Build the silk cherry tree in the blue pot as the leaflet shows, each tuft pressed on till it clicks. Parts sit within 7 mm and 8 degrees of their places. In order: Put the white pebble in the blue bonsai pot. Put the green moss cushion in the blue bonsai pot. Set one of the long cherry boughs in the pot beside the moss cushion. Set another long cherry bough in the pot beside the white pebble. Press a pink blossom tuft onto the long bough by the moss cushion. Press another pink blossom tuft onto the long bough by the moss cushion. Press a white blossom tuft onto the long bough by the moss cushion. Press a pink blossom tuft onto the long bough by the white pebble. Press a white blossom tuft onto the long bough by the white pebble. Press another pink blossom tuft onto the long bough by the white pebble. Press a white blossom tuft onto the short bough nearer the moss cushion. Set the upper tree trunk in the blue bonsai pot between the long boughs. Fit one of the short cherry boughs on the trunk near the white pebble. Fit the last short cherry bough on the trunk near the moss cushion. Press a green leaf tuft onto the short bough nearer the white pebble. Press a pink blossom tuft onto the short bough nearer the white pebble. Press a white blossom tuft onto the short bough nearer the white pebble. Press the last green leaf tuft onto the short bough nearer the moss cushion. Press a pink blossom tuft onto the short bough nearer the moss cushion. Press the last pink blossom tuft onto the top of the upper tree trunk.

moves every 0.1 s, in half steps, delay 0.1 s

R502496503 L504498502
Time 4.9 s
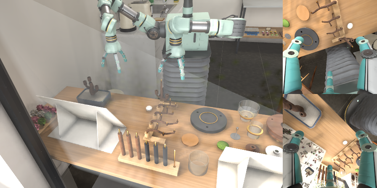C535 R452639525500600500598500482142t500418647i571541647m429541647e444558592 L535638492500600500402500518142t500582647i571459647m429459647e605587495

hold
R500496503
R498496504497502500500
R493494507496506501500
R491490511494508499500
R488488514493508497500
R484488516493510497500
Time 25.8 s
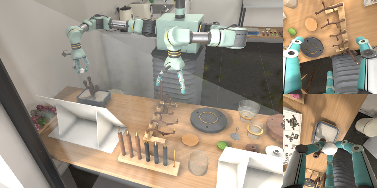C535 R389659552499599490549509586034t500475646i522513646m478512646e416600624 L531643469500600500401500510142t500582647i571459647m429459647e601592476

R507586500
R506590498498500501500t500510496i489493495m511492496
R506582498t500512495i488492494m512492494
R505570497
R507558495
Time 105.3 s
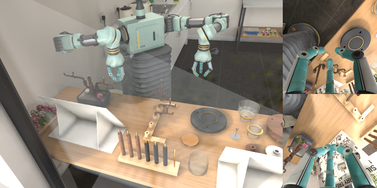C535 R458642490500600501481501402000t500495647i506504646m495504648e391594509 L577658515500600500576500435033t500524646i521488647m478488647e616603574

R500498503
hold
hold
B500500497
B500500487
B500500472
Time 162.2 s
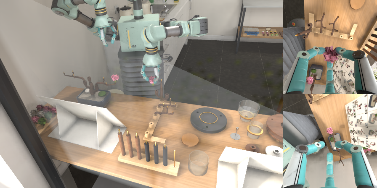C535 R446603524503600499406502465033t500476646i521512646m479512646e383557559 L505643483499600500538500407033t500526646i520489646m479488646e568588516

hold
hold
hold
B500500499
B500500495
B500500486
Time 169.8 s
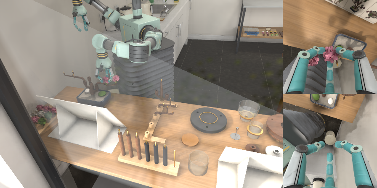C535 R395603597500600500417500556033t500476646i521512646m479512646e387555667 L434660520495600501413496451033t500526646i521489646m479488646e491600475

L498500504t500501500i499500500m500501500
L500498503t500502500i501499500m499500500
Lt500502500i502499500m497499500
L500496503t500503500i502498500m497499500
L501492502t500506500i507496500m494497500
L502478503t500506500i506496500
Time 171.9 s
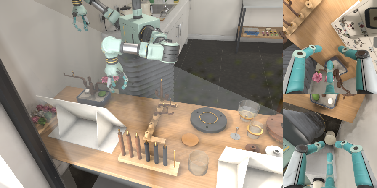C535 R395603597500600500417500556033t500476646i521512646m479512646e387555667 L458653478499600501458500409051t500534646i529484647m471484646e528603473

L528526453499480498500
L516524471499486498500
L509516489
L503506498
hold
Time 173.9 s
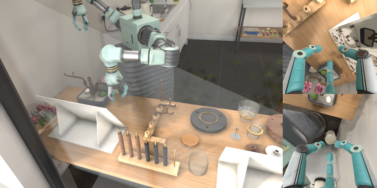C535 R394603601500600500421500561033t500476646i521512646m479512646e389555671 L453658472499600500463500407051t500534646i529484647m471484646e523605470

B511505438
B512506431
B513506425
B514506421
B515506418
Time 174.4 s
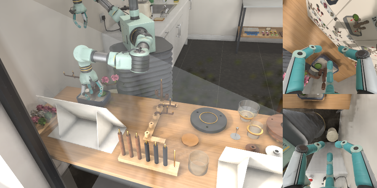C535 R390603619500600500436500577033t500476646i521512646m479512646e401555688 L418658479500600500443500418051t500534646i529484647m471484646e486605462

B515506417
B514506418
B514506420
B513506424
B513505429
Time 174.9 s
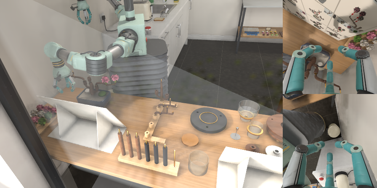C535 R391603645500600500464500593033t500476646i521512646m479512646e426555707 L373658503500600500420500441051t500534646i529484647m471484646e428605466

B511505436
B510505445
B508504455
B506503465
B504502476
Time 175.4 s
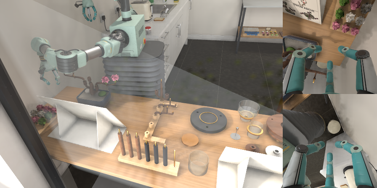C535 R395603659500600500483500599033t500476646i521512646m479512646e440555713 L351658524500600500410500457051t500534646i529484647m471484646e402605475

B502501487
hold
hold
hold
hold
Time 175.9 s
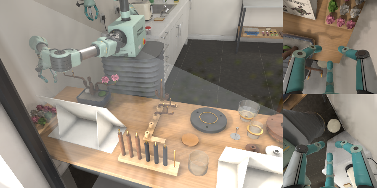C535 R397603662500600500487500599033t500476646i521512646m479512646e444555714 L347658529500600500408500461051t500534646i529484647m471484646e395605478

hold
L489502488500504500500i499500500
L475508471500510500500t500496499i494503498m505503499
L455516451500520500500t500498500i498501500m501501500
L440522437500528500500t500496500i494503499m505503499
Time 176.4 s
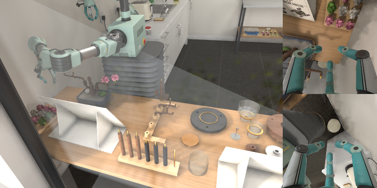C535 R397603662500600500487500599033t500476646i521512646m479512646e444555714 L345659527500600500407500463048t500533646i528484646m472484646e395606478

L426530425498538501500t500501501i501499501m499499501
L418536416498544501500t500501501
L416542413498548501500
L416544413500550503500i502499500
L417550415500550503500
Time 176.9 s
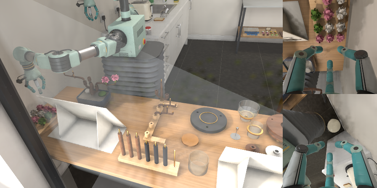C535 R397603662500600500487500599033t500476646i521512646m479512646e444555714 L328666510501600500400501492046t500532647i526485647m473485647e392607480

L420554419500548503500
L431558431498540501500
L446558445500532503500
L464552464500524503500
L480540480500516503500
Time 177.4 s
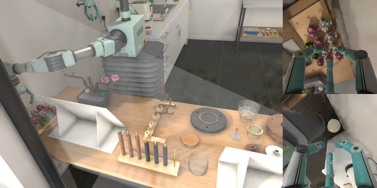C535 R397603662500600500487500599033t500476646i521512646m479512646e444555714 L311680492501600501403501525047t500532647i527484647m473484647e381612490

L493524493498510501500
L500512500
L502504503
hold
hold
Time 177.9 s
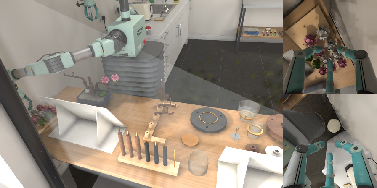C535 R397603662500600500487500599033t500476646i521512646m479512646e444555714 L308686489500600500406500533047t500532647i527484647m473484647e378616494

hold
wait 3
L501514502
L498534504
L499554506
L499558506
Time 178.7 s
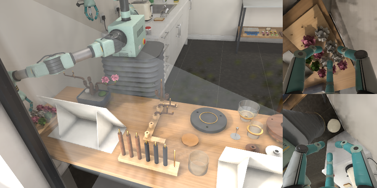C535 R397603662500600500487500599033t500476646i521512646m479512646e444555714 L308690490500600500406500533047t500532647i527484647m473484647e377617494

L502554503500500503500
L501542502
L504524499
hold
hold
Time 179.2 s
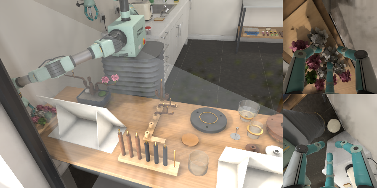C535 R397603662500600500487500599033t500476646i521512646m479512646e444555714 L307701490500600500406500533047t500532647i527484647m473484647e376624497

hold
hold
hold
hold
hold
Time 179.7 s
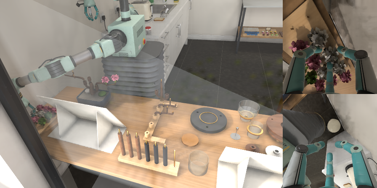C535 R397603662500600500487500599033t500476646i521512646m479512646e444555714 L307701490499600500406499533047t500532647i527484647m473484647e376624497

hold
Lt500494500i496502500m505503500
hold
Lt500494500i496503500m505503500
Li496503500m502501500
Lt500499499i496503500m500500499
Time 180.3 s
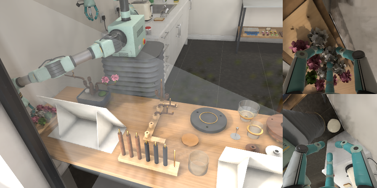C535 R397603662500600500487500599033t500476646i521512646m479512646e444555714 L307701490499600500406499533038t500527647i524486647m477486647e376624496

Lt500497499i499500500m502502499
Lt500494498i496502498m507504498
hold
Li495503498
hold
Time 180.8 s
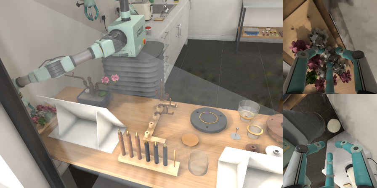C535 R397603662500600500487500599033t500476646i521512646m479512646e444555714 L307701490499600500406499533036t500525647i522487647m477486647e376624496

L503490500t500491497i491506496m510507495
L503478500t500487495i486509493m516510492
L506462501500502500500t500485494i483510492m518512491
L511450502500506500500t500484493m518512491
L523438505500512500500
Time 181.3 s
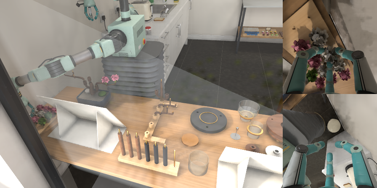C535 R397603662500600500487500599033t500476646i521512646m479512646e444555714 L307698490499600500406500533034t500525647i522488646m478487646e377622496

L541428510500518500500
L560418519500526500500
L574414528500532500500
L581412541499538498500t500483493i481511491m520513490
L580414553499540498500t500482492i479512489m522514488
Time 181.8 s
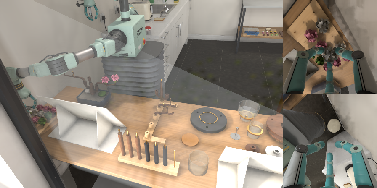C535 R397603662500600500487500599033t500476646i521512646m479512646e444555714 L317683492499600500412499548034t500524646i522487646m478487646e387613484

L572416566500542497500
L561420579502542499500
L545426591502542499500e499464506
L528432601500540497500e479460522
L512444602500534497500e461462538
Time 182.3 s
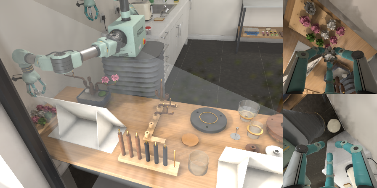C535 R397603662500600500487500599033t500476646i521512646m479512646e444555714 L331665507499600500432499573034t500524646i521488646m478487646e396607477

L498458597500528497500t500487495i486508494m515511493e453474544
L491476580500522500500e457484540
L489492557500516500500m515512493e462488537
L493504535500510500500
hold
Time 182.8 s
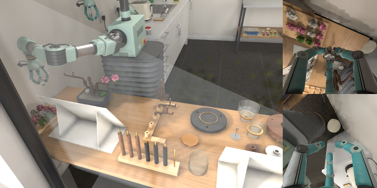C535 R397603662500600500487500599033t500476646i521512646m479512646e444555714 L331657527500600500449500586034t500524647i521487646m478487647e388601485

hold
hold
hold
B493500500
B482501501
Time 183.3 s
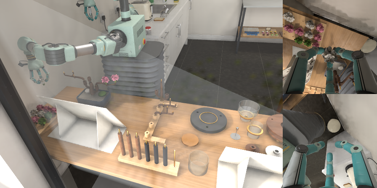C535 R397603662500600500487500599033t500476646i521512646m479512646e444555714 L330658529500600500451500587034t500524647i521487646m478487647e387600486

B469502502
B457502503
B446502504
L507494500 B439503505
B435503505
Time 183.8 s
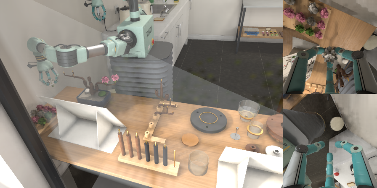C535 R416603655500600500486500599033t500476646i521512646m479512646e460555709 L351658521500600500450500587034t500524647i521487646m478487647e405600479

B433503504
B435503504
B439503504
B446502504
B455502504
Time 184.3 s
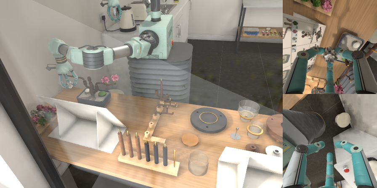C535 R447603643500600500485500599033t500476646i521512646m479512646e489555698 L383658508500600500449500586034t500524647i521487646m478487647e438600468

B467502503
B480501502
B492500500
hold
hold
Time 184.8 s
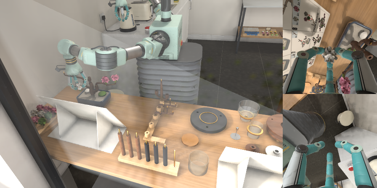C535 R458603639500600500484500599033t500476646i521512646m479512646e503555693 L396658504500600500448500586034t500524647i521487646m478487647e453600463

hold
Li487510493
hold
hold
hold
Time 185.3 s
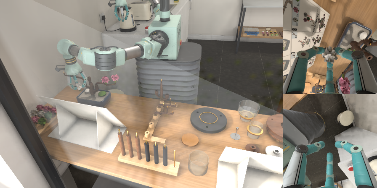C535 R458603639500600500484500599033t500476646i521512646m479512646e503555693 L396658504500600500448500586034t500525647i521488646m478487647e453600463

hold
hold
hold
hold
L517490513
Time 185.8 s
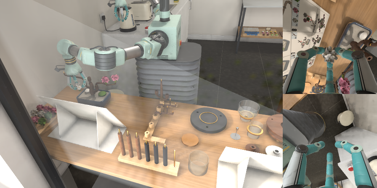C535 R458603639500600500484500599033t500476646i521512646m479512646e503555693 L395658504500600500448500586034t500525647i521488646m478487647e453600463

L529482526500498500500
L547472545501494502500
L562466559500492503500
L578460572500488503500
L586458579500488503500i486508494
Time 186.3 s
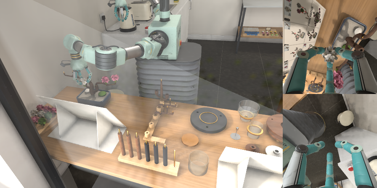C535 R458603639500600500484500599033t500476646i521512646m479512646e503555693 L403653512498600500445499584034t500525647i521488646m478487647e454599462

L591458582501486502500t500485494i484509492m517513491
L588462582501488502500t500483493i482511491m519514489
L580472573501490502500t500481492i480512490m522515488
L567482563501492502500
L550494546501494502500m521515488
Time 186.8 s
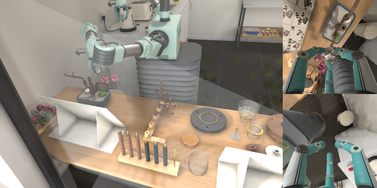C535 R458603640500600500484500599033t500476646i521512646m479512646e503555693 L422646530496600500438498578033t500525647i521488646m478487646e452595465

L535502532
L522506516502498499500t500487495i487508494m515512493
L510506507
hold
Lm516512492
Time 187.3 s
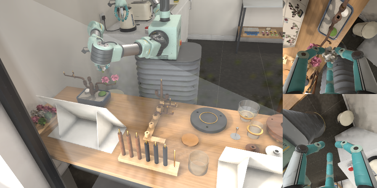C535 R458603640500600500484500599033t500476646i521512646m479512646e503555693 L428647536496600500436497577034t500525647i521488646m478487647e449595468

hold
L503498500
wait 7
L502498499
hold
Li488509494
hold
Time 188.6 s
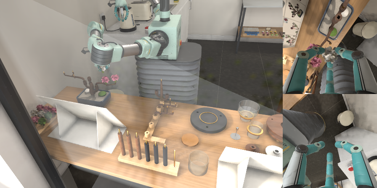C535 R458603640500600500484500599033t500476646i521512646m479512646e503555693 L428647535496600500436497577034t500525647i521488646m478487647e449595468

hold
L500512500502500499500
L497524500504498499500
L497532500
L497530500
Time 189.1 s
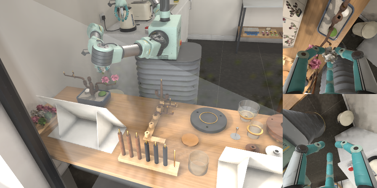C535 R458603640500600500484500599033t500476646i521512646m479512646e503555693 L427651535496600502435496576034t500525647i521488646m478487647e449598467

L500526500
L501520502
L501518502
L501514502
L503508500
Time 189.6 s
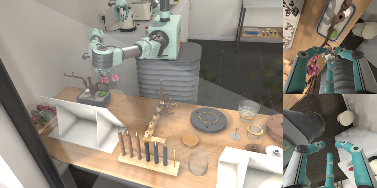C535 R458603640500600500484500599033t500476646i521512646m479512646e503555693 L426656535496600502435496576034t500525647i521488646m478487647e449600467

L503502500
hold
Li489508495
hold
Lt499486495
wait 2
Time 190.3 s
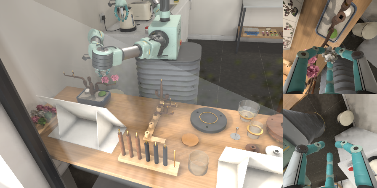C535 R458603640500600500484500599033t500476646i521512646m479512646e503555693 L426657535496600502435496576034t500525647i521488646m478487647e449601467

L503504500
L503510500t499485494
L503516500
L501514502
L500510500t499485494i487508494m517513491
Lt499483493i485510493m519515490
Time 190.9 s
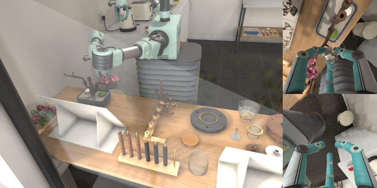C535 R458603640500600500484500599033t500476646i521512646m479512646e503555693 L427659535496600502435496576034t500525647i521488646m478487647e449602467

Lt499482492i483511491m521516488
Lt499481492i482512491m522516487
Lt499481492
Lt499486494i487509494m517512491
Lt500495498i495503498m506504498
L499504498t500501500i501500500m499500500
L499502498t500502500i502499500m499499500
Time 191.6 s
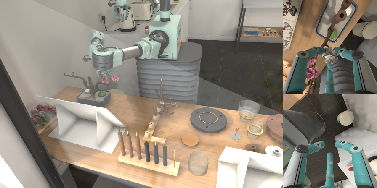C535 R458603640500600500484500599033t500476646i521512646m479512646e503555693 L427659536496600502435496576034t500525647i521488645m477487647e449602467

L499500498t500503500i503499500m498499500
L502496499500500500500t500504500i504498500m498499500
L503490500t500507500i506497501m495498500
L506478501t500505500i505497501m496498500
L504464499m498499500
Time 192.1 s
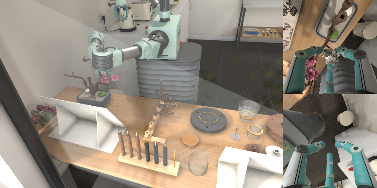C535 R458603640500600500484500599033t500476646i521512646m479512646e503555693 L426659535497600502435496576045t500531647i525486646m473484647e449602467

L503452498500498500500e503472505
L500446493500496500500
L494448475500490500500
L487456450499482498500
L479468422499472498500
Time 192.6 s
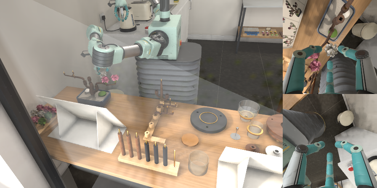C535 R458603640500600500484500599033t500476646i521512646m479512646e503555693 L426649532496600502432496573051t500534647i528484646m471483647e452597464

L472478402499464498500
L468492390499458498500
L466504387498454497500
L467518388498454497500
L469528394498456497500
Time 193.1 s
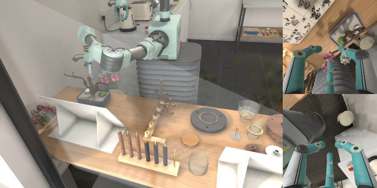C535 R458603639500600500484500599033t500476646i521512646m479512646e503555693 L420646512498600501415498553051t500534647i528484646m471483647e462600456

L473538411497464500500
L480546431497470500500
L490544458497480500500
L495538479498486501500
L501520494
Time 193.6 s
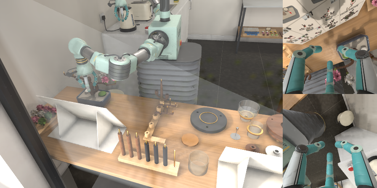C535 R458603639500600500484500599033t500476646i521512646m479512646e503555693 L414655493500600500404500528051t500534647i528484646m471483647e469607450

hold
L504498502500500500500
hold
L501498502
hold
hold
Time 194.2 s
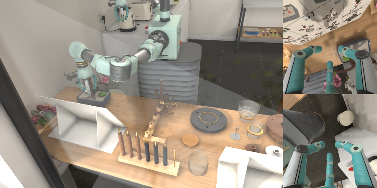C535 R458603639500600500484500599033t500476646i521512646m479512646e503555693 L414658492500600500403500525051t500534647i528484646m471483647e470608450

B505500499
B513500498
B523500497
B531500495
B539501494
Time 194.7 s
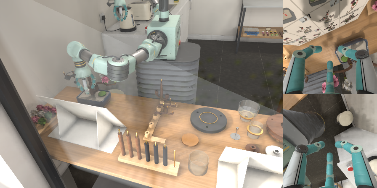C535 R455602641500600500485500599033t500476646i521512646m479512646e499555694 L409658493499600500403499525051t500534647i528484646m471483647e464608452

B546501493
B552500492
B555500491
B556500491
B556500491
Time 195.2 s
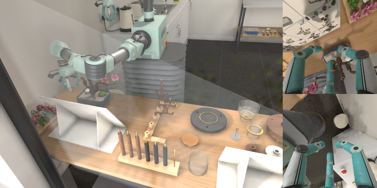C535 R429603650500600500488500599033t500476646i521512646m479512646e473555703 L380658504500600500404500528051t500534647i528484646m471483647e431608461

B555500492
B552501492
B547500493
B540500494
B533500495
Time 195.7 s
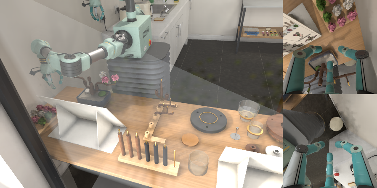C535 R407603659500600500490500600033t500476646i521512646m479512646e456555710 L354658515500600500405500531051t500534647i528484646m471483647e408608469

B524500496
B514500497
hold
hold
hold
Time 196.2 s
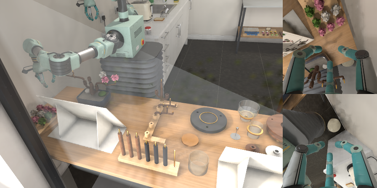C535 R397603664500600500492500600033t500476646i521512646m479512646e447555713 L342658520500600500405500532051t500534647i528484646m471483647e396608473

hold
hold
hold
hold
hold
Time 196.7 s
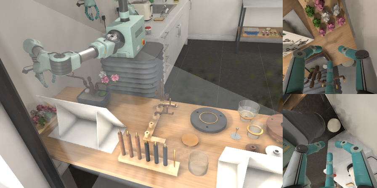C535 R398603663500600500492500600033t500476646i521512646m479512646e447555713 L343658519500600500405500532051t500534647i528484646m471483647e396608473

L496500483500504500500t500498500i499500501m502501500
L484506467500510500500t500497499i497502499m505503498
L466516443499520498500t500499500i499500500m502501500
L456524425499528498500
R501500502 L448530410497536500500
